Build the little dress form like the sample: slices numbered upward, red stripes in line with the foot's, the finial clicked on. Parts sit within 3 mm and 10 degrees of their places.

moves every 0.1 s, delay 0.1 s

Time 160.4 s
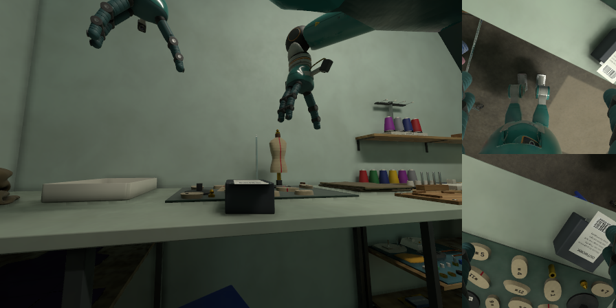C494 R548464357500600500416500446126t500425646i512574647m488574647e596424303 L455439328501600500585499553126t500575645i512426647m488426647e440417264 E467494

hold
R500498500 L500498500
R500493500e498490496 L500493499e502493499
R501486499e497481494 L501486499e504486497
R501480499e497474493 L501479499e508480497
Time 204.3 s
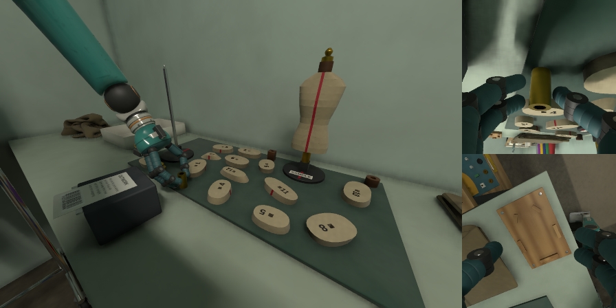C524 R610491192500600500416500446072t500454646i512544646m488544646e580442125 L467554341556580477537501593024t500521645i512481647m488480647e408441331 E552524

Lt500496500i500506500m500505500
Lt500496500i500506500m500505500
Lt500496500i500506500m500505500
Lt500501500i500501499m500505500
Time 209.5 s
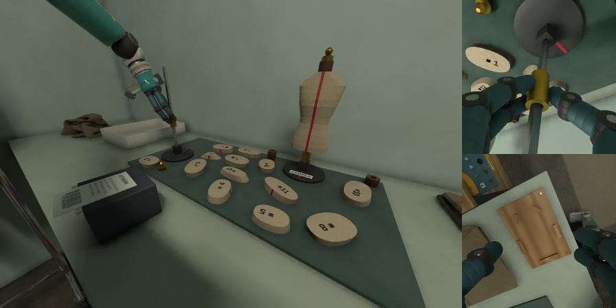C524 R610491192500600500416500446072t500454646i512544646m488544646e580442125 L448530391545589499486508599011t500516645i512489647m488487646e404441329 E552524

L500539500
L500530500
L500520500t500489496i500507497m500510496
L500509500t500496499i500502499m500503499
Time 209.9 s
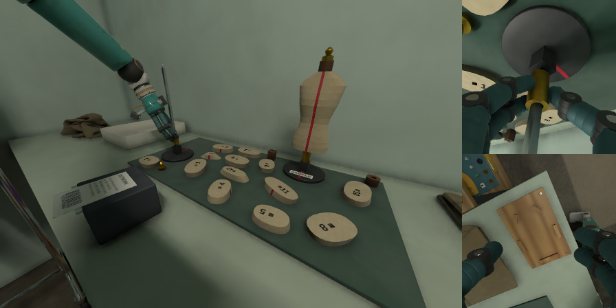C524 R610491192500600500416500446072t500454646i512544646m488544646e580442125 L448543391545589499486508599011t500516645i512489647m488487646e405448332 E552524

Lt500501500i500499500m500499500
Lt500502500i500498500m500498500
Lt500503500i500497500m500497500
Lt500504500i500495500m500496500
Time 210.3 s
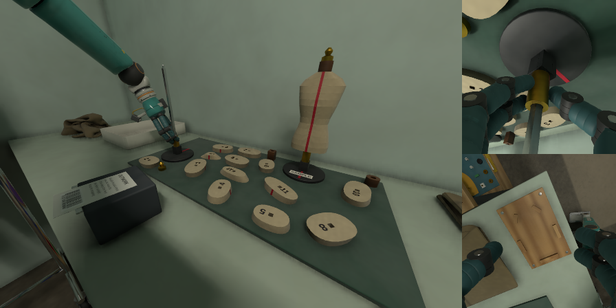C524 R610491192500600500416500446072t500454646i512544646m488544646e580442125 L448544391545590499486508599016t500519645i512487647m488484646e405449332 E552524

L500500500t500511500i500484500m500488500
Lt500509500i500487500m500490500
Lt500506500
Li500497500
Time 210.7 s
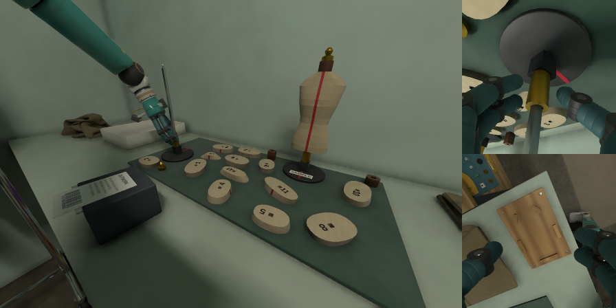C524 R610491192500600500416500446072t500454646i512544646m488544646e580442125 L448544391545590499486508599037t500528645i512474647m488474646e405449332 E552524

hold
hold
L489485498
L481473494t500504500i500496500m500496500
L485477478500504501500t500513500i500487500m500487500
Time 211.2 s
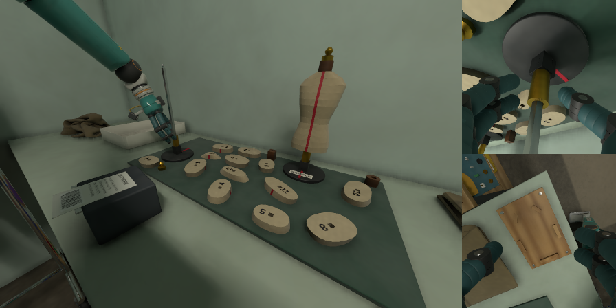C524 R610491192500600500416500446072t500454646i512544646m488544646e580442124 L444538390545590499486508599039t500529645i512473647m488472646e404443330 E552524

L499492460500509501500t500514500i500486500m500486500
L516503452500514502500
L529509451500519503500
L533510456500524503500
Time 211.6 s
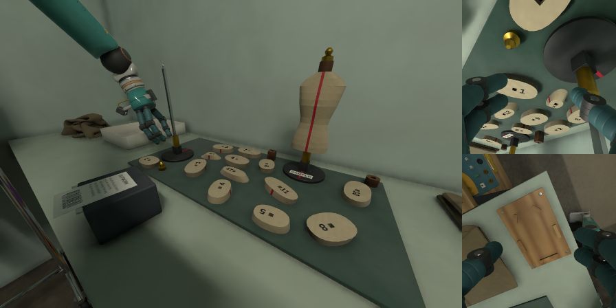C524 R610491192500600500416500446072t500454646i512544646m488544646e580442125 L449538371541591491505507600065t500542645i512460647m488459647e404434325 E552524

L531508464501528504500
L525505475502530504500
L520502485502530503500
L516501491502530503500
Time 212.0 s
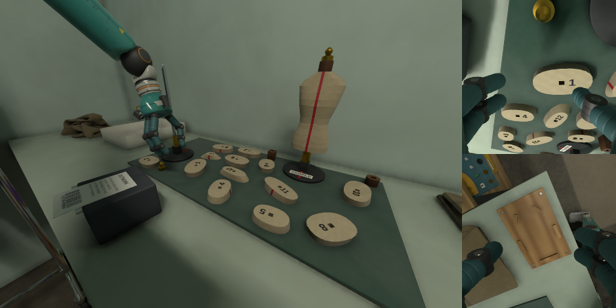C524 R610491192500600500416500446072t500454646i512544646m488544646e580442125 L460540359529593479546506589066t500542645i512459647m488459646e405438327 E552524

L515501492503530503500
L515500493504529503500
L515499493504530502500
L514500493504530502500
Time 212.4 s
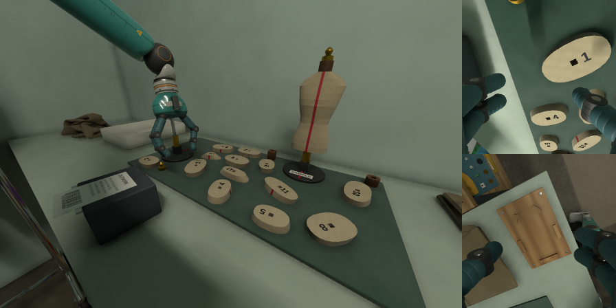C524 R610491192500600500416500446072t500454646i512544646m488544646e580442125 L466540355514596474580504560066t500542645i512459647m488459646e406445332 E552524

L514501495504530501500
L513503500504530501500
L512506508504529501500
L510510518504529500500e511526513
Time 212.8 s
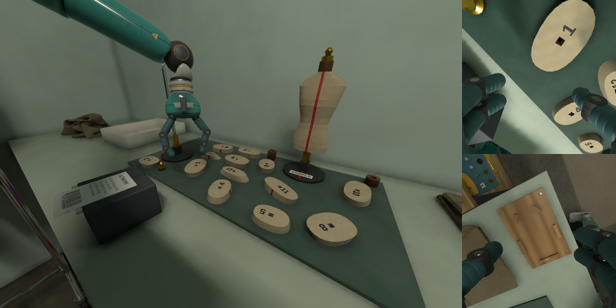C524 R610491192500600500416500446072t500454646i512544646m488544646e580442125 L471542356502597477598503520066t500542645i512459647m488459646e409456337 E552524

L508513526504528499500
L505513529504523499500
L502511526503517499500
L500506515501509499500
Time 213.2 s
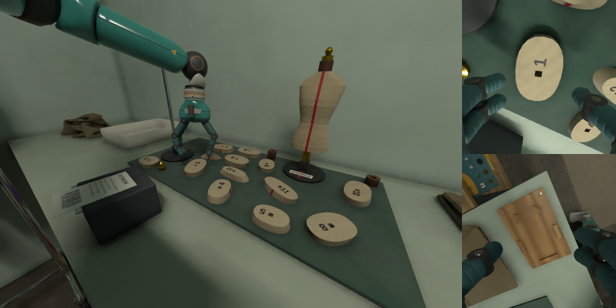C524 R610491192500600500416500446072t500454646i512544646m488544646e580442125 L473547367496598482599502486066t500542645i512459647m488459646e414465341 E552524

L500502505501503500500
hold
hold
L500508498500499500500
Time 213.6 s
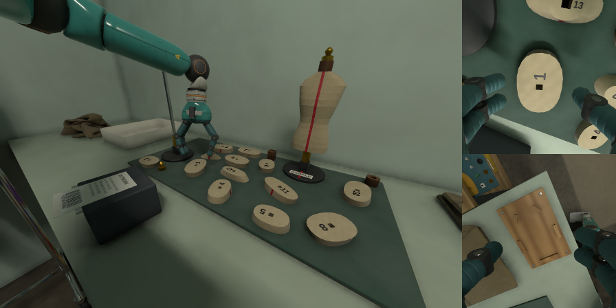C524 R610491192500600500416500446072t500454646i512544646m488544646e580442125 L473547368495599483599502483066t500542645i512459647m488459646e415466342 E552524

L499516496
L499519495
L500517496500499500500
L500515497
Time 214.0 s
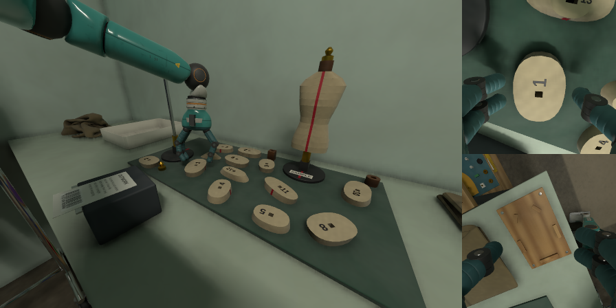C524 R610491192500600500416500446072t500454646i512544646m488544646e580442125 L473554366496598483599502484066t500542645i512459647m488459646e415470342 E552524

L500511499t500496500i500504500m500504500
L500506500t500495500i500505500m500505500
Lt500495500m500505500
Lt500495500i500505500m500505500
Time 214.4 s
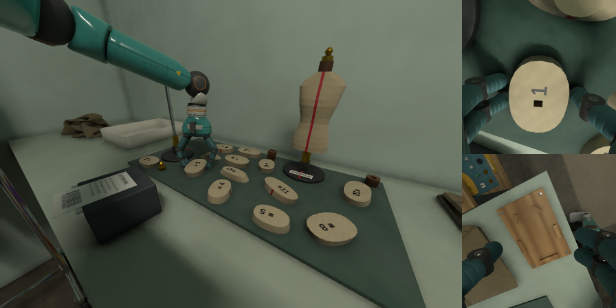C524 R610491192500600500416500446072t500454646i512544646m488544646e580442125 L473557366495598483599502485060t500538645i512461647m488463647e415471342 E552524

Lt500495500i500505500m500505500
Lt500500499m500501500
Lt500501500m500499500
Li500505500
hold
Lt500494499m500505499
Lt500488498i500509499m500509499
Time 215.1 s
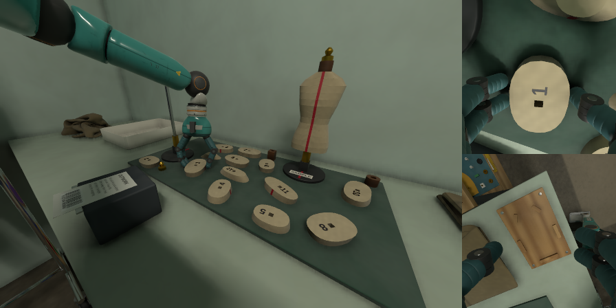C524 R610491192500600500416500446072t500454646i512544646m488544646e580442125 L473557366495599483599502485059t500538646i512462647m488463647e415471342 E552524

Lt500483497i500513498m500513498
L501498500t500486497i500513498m500513498
L501484500t500485497i500511498m500517497
L501467503500499500500
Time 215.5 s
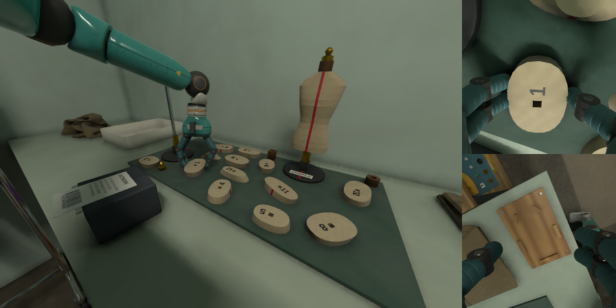C524 R610491192500600500416500446072t500454646i512544646m488544646e580442125 L473556366495598483599502485053t500534645i512466646m488463646e415470342 E552524

L502453509500496500500
L502446514499493500500i500510499
L502443518500490500500
L501443519500488500500
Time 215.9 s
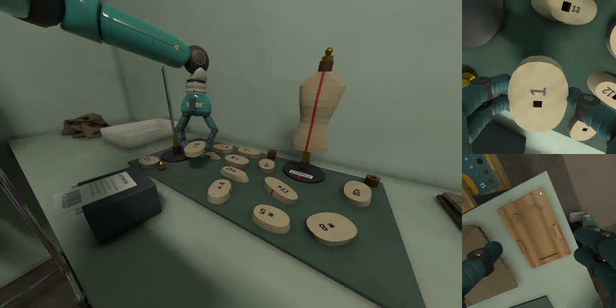C524 R610491192500600500416500446072t500454646i512544646m488544646e580442125 L474536371497598483600502492052t500534645i512466646m488464646e414461341 E552524

L499443518500486500500
L496443517500484500500
L494443516500481500500
L492443515500479500500
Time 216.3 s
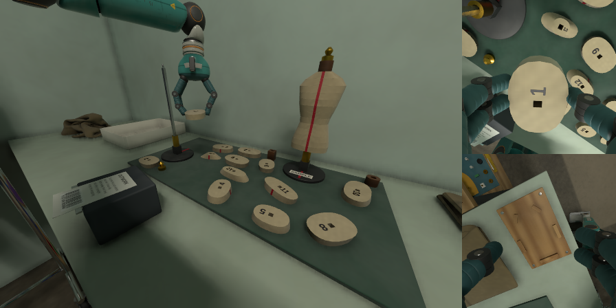C524 R610491192500600500416500446072t500454646i512544646m488544646e580442125 L473511378501598483599501514052t500534645i512466646m488464646e415456340 E552524

L489444512500477500500
L485445510500475501500
L480449510500474501500
L474458510500473500500
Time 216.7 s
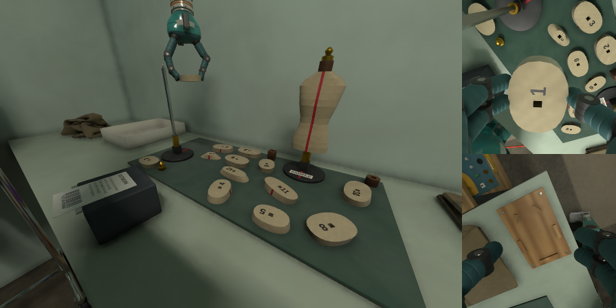C524 R610491192500600500416500446072t500454646i512544646m488544646e580442125 L467487383507598484588502548052t500534645i512466646m488464646e416451339 E552524

L463473513500473500500
L455489515500476500500
L459500514500482501500
L470503511500489501500
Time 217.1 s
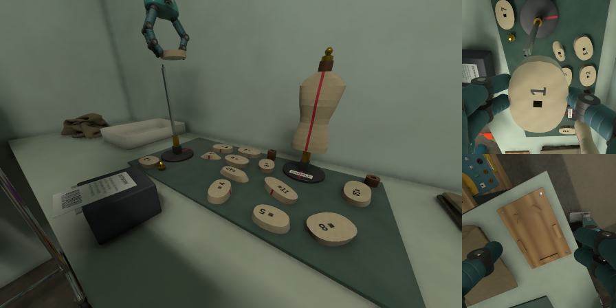C524 R610491192500600500416500446072t500454646i512544646m488544646e580442125 L451477389513598487564502577052t500534645i512466646m488464646e410446335 E552524

L484503506500495500500
hold
hold
hold
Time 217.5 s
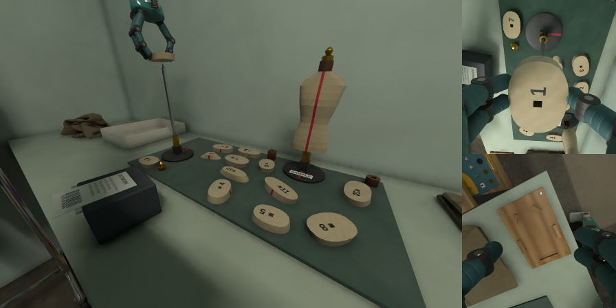C524 R610491192500600500416500446072t500454646i512544646m488544646e580442125 L446478391514598488559502581052t500534645i512466646m488464646e409445334 E552524

L502504500500501501500
L503509501499502501500
L502511501
L500509500
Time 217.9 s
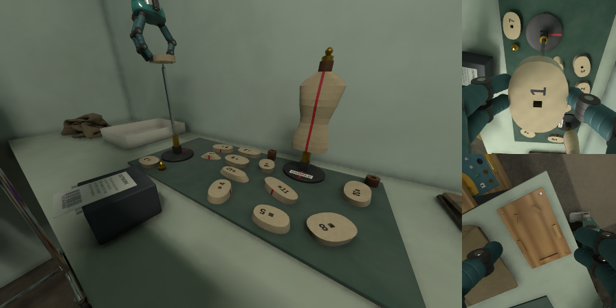C524 R610491192500600500416500446072t500454646i512544646m488544646e580442125 L446480392512598487560503580052t500534645i512466646m488464646e409445334 E552524

L499509500
L500511500499500500500
L501518501498500499500
L501526502496500499500
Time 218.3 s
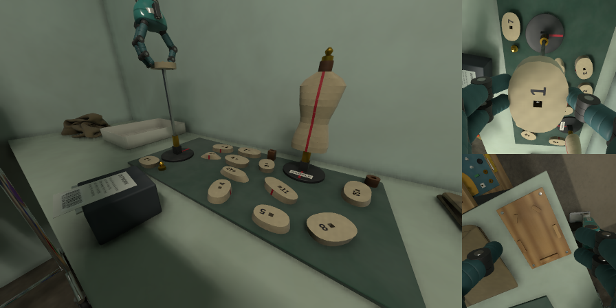C524 R610491192500600500416500446072t500454646i512544646m488544646e580442125 L446485392512598486560504580052t500534645i512466646m488464646e409445334 E552524

L501531502495500499500
L502533503495500499500
L501535502496500499500
L501538501497500499500
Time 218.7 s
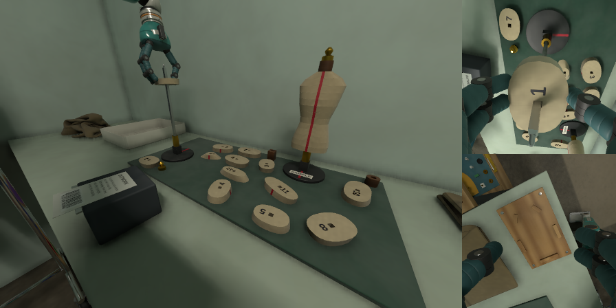C524 R610491192500600500416500446072t500454646i512544646m488544646e580442125 L447499393514597479560508579052t500535645i512466646m488464646e410450336 E552524

L500540500
L500542500
L499543500
L500543500
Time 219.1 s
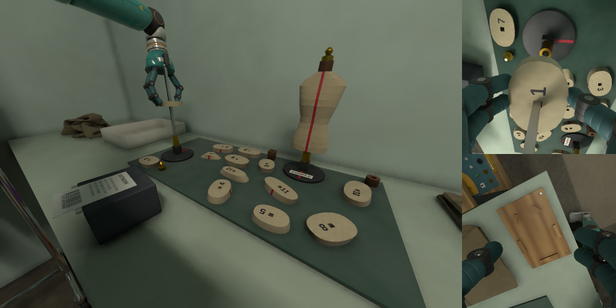C524 R610491192500600500416500446072t500454646i512544646m488544646e580442125 L447516393514596477560510579052t500535645i512466646m488464646e410454337 E552524

L500542500
L500540500
L500531500e504510505
L500520500t500488498i500507499m500512498
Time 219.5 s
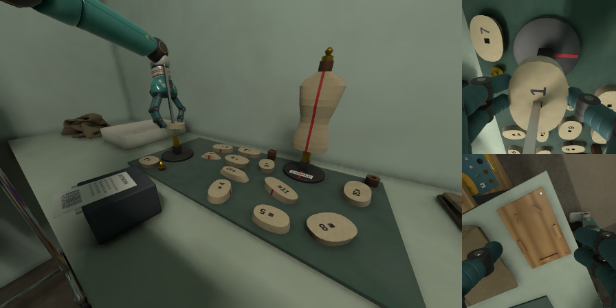C524 R610491192500600500416500446072t500454646i512544646m488544646e580442125 L447534393515596477560510579052t500535645i512466646m488464646e411460339 E552524

L501509500500500500500t500496500i500502500m500504500
Lt500501500i500499500m500499500
L500501500t500502500i500498500m500498500
Lt500503500i500497500m500497500
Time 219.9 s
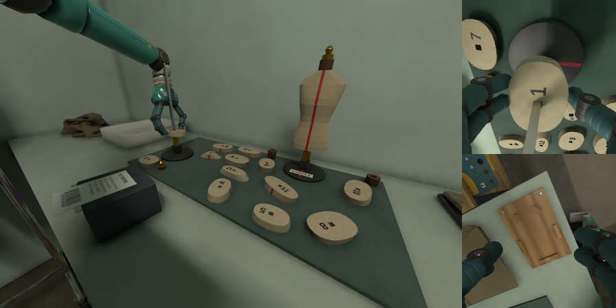C524 R610490192500600500416500446072t500454646i512544646m488544646e580442125 L447537393515596477560510579055t500536645i512465647m488463647e411460339 E552524

Lt500504500i500496500m500496500
Lt500510500i500490500m500491500
Lm500493500
Lt500506500m500496500
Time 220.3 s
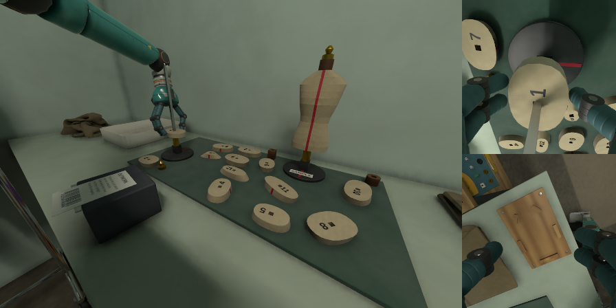C524 R610490192500600500416500446072t500454646i512544646m488544646e580442125 L447537393514596477560510579068t500543646i512459647m488457647e411460339 E552524

hold
Li500499500
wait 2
L493486505
L487473513t500496500i500504500m500504500
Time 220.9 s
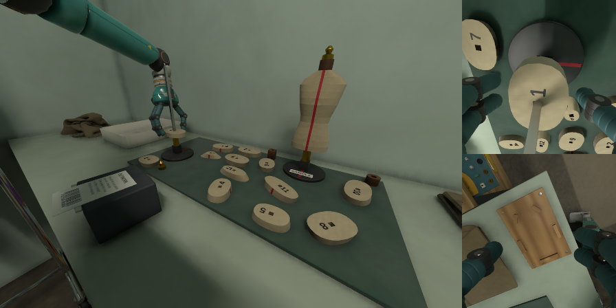C524 R610490192500600500416500446072t500454646i512544646m488544646e580442125 L447536393514596477560510579075t500546645i512454647m488455647e411460339 E552524

L492469525501500500500i500503500m500503500
L504473533501499501500t500497500i500503500m500503500
L525480533501498501500t500495500i500504500m500504500
L543486528502498501500t500489499i500509499m500509499
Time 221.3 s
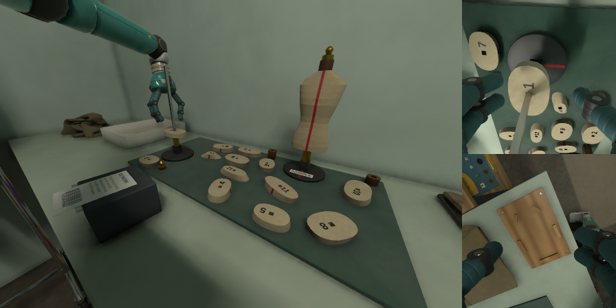C524 R610490192500600500416500446072t500454646i512544646m488544646e580442125 L446524404515597478559509580069t500543645i512457647m488457647e424465345 E552524

L549492520502499501500t500501500i500501500m500501500
L546496514502499501500t500503500e558500507
L545502509503498501500e552499504
L550507505503498501500e540503500
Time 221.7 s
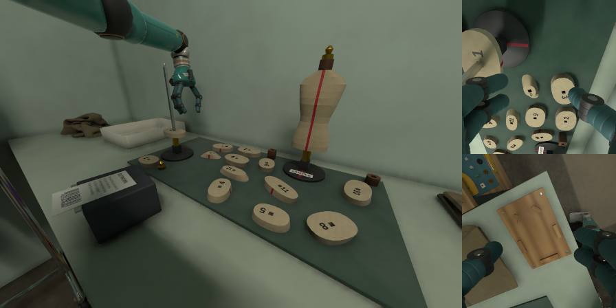C524 R610490192500600500416500446072t500454646i512544646m488544646e580442125 L465521412514597481557508581064t500541645i512460646m488460647e448467349 E552524

L555515499503498501500e524508500
L555522493503498501500e506512500
L552523488503498500500e497512500
L548529482502498500500
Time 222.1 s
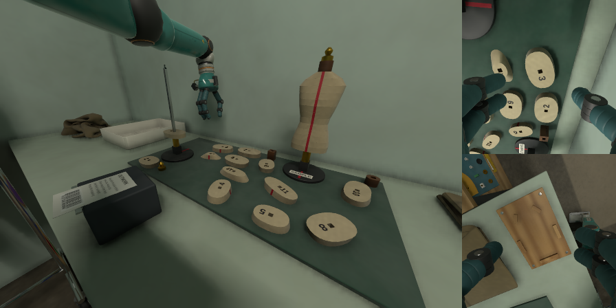C524 R610491192500600500416500446072t500454646i512544646m488544646e580442125 L488529410513598486555505583066t500542645i512459647m488459647e454472349 E552524

L546531478502498500500
L542530477
L536530477501499500500
L528524481501499500500
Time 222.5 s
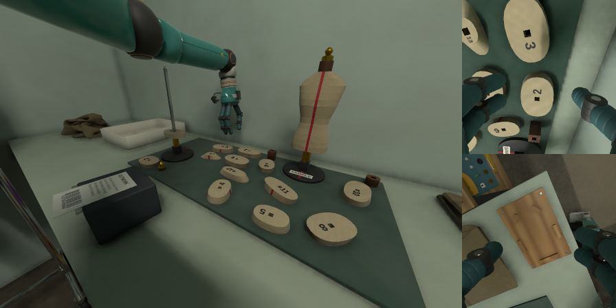C524 R610491192500600500416500446072t500454646i512544646m488544646e580442125 L507542401513598488553503585066t500542645i512459647m488459647e455478348 E552524

L518516487501499499500
L508508493
hold
L500499501500500500500
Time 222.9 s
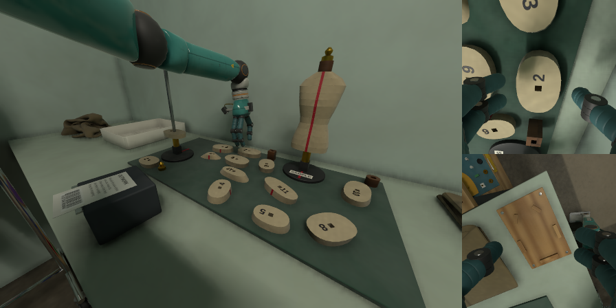C524 R610491192500600500416500446072t500454646i512544646m488544646e580442125 L514547396514599489552502585066t500542645i512459647m488459647e455480348 E552524

hold
L500500500
L500503499
L501510498500499500500
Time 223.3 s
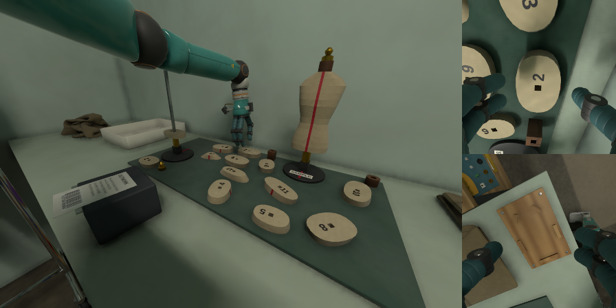C524 R610491192500600500416500446072t500454646i512544646m488544646e580442125 L514547396514599489552502585066t500542645i512459647m488459647e455481348 E552524

L503516496
L503518497
L503516498
L502513498
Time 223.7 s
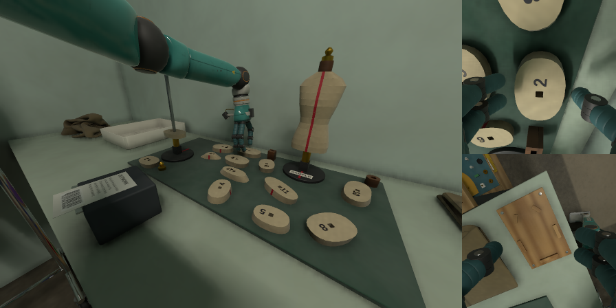C524 R610491192500600500416500446072t500454646i512544646m488544646e580442125 L515554395514599489551502586066t500542645i512459647m488459647e457484347 E552524

R500500500 L501509499t500495500i500505500m500505500
hold
Lt500495500i500505500m500505500
L500500500t500495500i500505500m500505500
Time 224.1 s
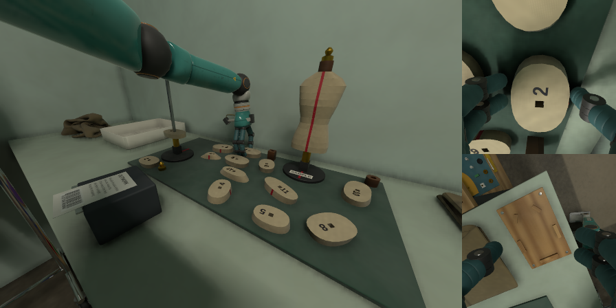C524 R610491192500600500416500446072t500454646i512544646m488544646e580442125 L516557394514599489551502586059t500538645i512463647m488463647e457485347 E552524

Lt500495500i500505500m500505500
Lt500501500i500505500m500501500
Lt500501500i500505500
Lt500497500i500501500m500502500
Lt500489498i500504499m500507499
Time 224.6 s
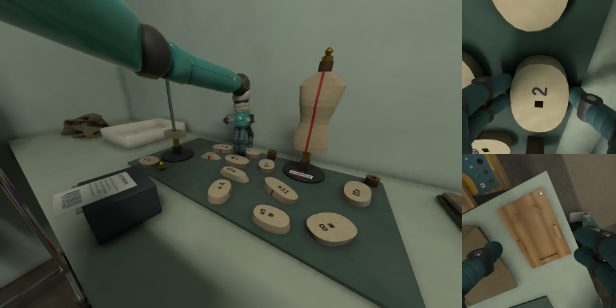C524 R610491192500600500416500446072t500454646i512544646m488544646e580442125 L515557394514599489551502586055t500538646i512467647m488464647e457485347 E552524

Lt500483497i500509498m500511498
L500494500t500482496i500511498m500513498
L498476500i500512497m500514497
L492459500
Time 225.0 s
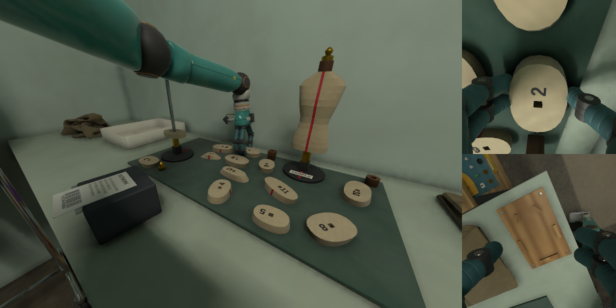C524 R610491192500600500416500446072t500454646i512544646m488544646e580442125 L515553394514599489551502586052t500535645i512467646m488464647e456483348 E552524

L481448500
L471445499500501500500i500512498
L467444498
L465446498499502500500
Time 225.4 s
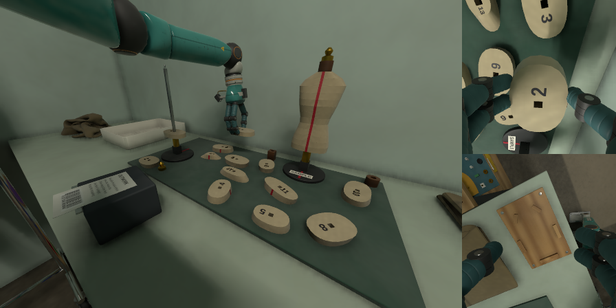C524 R610491192500600500416500446072t500454646i512544646m488544646e580442125 L504530394514599490552501585052t500535645i512467646m488465647e442471349 E552524

L465447498499502500500
L464446499499502500500
L463447499499502500500
L463447499500502500500
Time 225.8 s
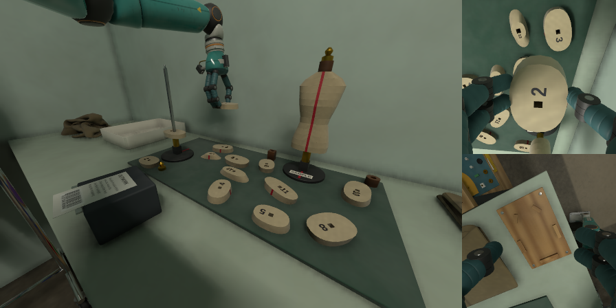C524 R610491192500600500416500446072t500454646i512544646m488544646e580442125 L491510394514598489554502584052t500535645i512467646m488465647e432462347 E552524

L463448498500502500500
L461448498500502500500
L458451498499502501500
L454458499499502501500
